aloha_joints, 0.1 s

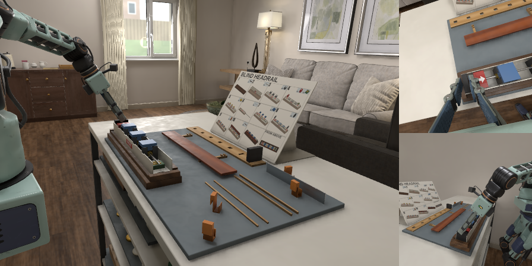R joints -84 73 -57 55 29 56 60, 489 556 105, 50 -8 -86, -17 -98 -1, 20. Torso joints 394. Base. Camera 41 -501 371, 60 75 -28, 79 -62 2
[-1.459, 1.266, -0.987, 0.966, 0.504, 0.979, 1.044, 0.15, 0.394, 0.000, 0.000, 0.000]

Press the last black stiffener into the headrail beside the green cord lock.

[-1.457, 1.212, -1.004, 0.983, 0.497, 1.012, 1.005, 0.15, 0.394, 0.000, 0.000, 0.000]
